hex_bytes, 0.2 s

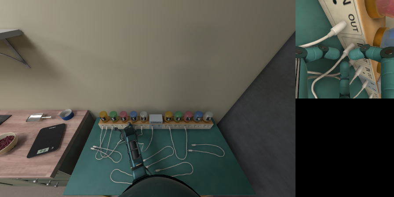R -132 759 438, 15 70 70, 78 -52 35, 20, tips 0 -19 137, 15 9 136, -16 9 136. Base. Head 17 43. Camera 801, 0 68 73, 100 0 0

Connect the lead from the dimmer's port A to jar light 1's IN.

7FC817774800800800D60800800800800800800800800800800800800800800
